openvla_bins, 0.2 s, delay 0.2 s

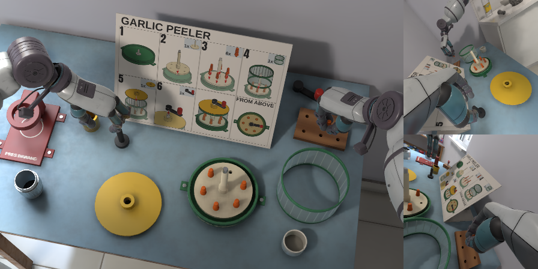R 304 -21 1390, -2 41 91, -62 -72 31, 0, tips 23 51 153, 30 65 153, 5 71 155. L -235 -26 1373, 1 42 91, -100 -7 4, 32, tips 22 -32 153, 30 -84 154, 6 -85 154. Camera 1387, 0 -42 -91

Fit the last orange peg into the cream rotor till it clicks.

87 142 122 131 115 108 0 128 128 128 128 128 128 128 127 128 128 128 128 128 128 128 69 128 128 128 128 128 128 128 128 128
